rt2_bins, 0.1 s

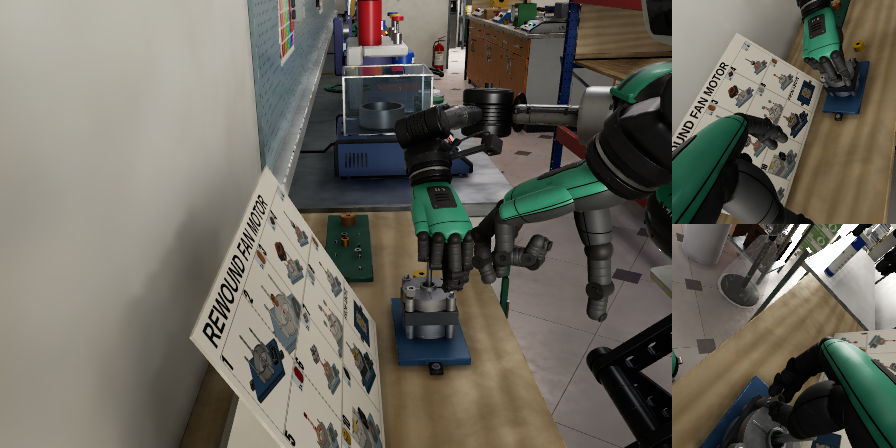R 438 27 964, 0 3 -100, -18 98 3, 3, tips 16 37 124, 24 54 125, 6 56 125, -10 43 56, -22 42 51. L 401 283 1095, 1 -1 -100, -71 71 -1, 86, tips 15 4 124, 24 -97 125, 6 -97 125, -10 -40 66, -22 -39 59. Base. Camera 573 762 1363, 3 -92 -39, -100 -2 -3

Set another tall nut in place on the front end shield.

0 127 128 127 128 129 128 255 128 128 128 128 128 128 128 128 128 128 128 128 128 128 128 128 128 128 128 128 128 25 128 128 128 128 128 128 128 128 128 128 128 128 128 128 128 128 128 128
